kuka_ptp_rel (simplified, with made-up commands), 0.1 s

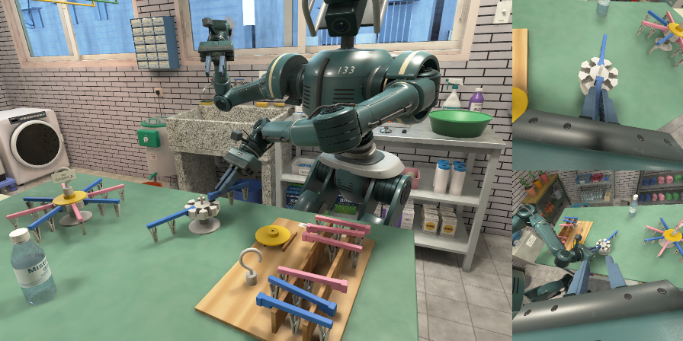R joints 22 69 40 131 -65 96 7, 310 -289 392, 56 56 -61, 71 -71 0, 30. L joints 82 -2 -104 103 -150 91 106, 446 -104 96, 76 -8 -65, -11 -99 0, 9. Torso joints 320. Base. Camera 896 559 462, -61 -70 -37, -74 67 -4

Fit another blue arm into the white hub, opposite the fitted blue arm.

R: PTP_REL {A1 0.13, A2 0.28, A3 -0.07, A4 -0.10, A5 0.17, A6 -0.13, A7 0.04}
L: PTP_REL {A1 0.78, A2 -0.28, A3 -0.80, A4 -0.05, A5 0.59, A6 -0.51, A7 0.86}
L: GRIP(0.0)
SET_torso({t1 -1.0})
